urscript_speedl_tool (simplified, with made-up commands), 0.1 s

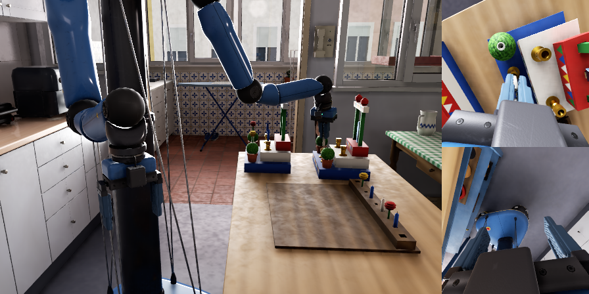R -182 330 654, 0 100 0, -83 0 -56, 94. L 439 355 1442, 17 97 20, 78 0 -63, 9. Base. Camera 495, 0 27 96, 100 0 0

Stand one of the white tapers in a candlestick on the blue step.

right: speedl(in_tool([0.000, 0.000, 0.000, 0.00, 0.00, 0.00]), a=5)
right: rq_move(0)
left: speedl(in_tool([-0.003, -0.001, 0.019, 0.00, 0.00, 0.00]), a=5)
left: rq_move(255)
set_base([0.000, 0.000, 0.00])
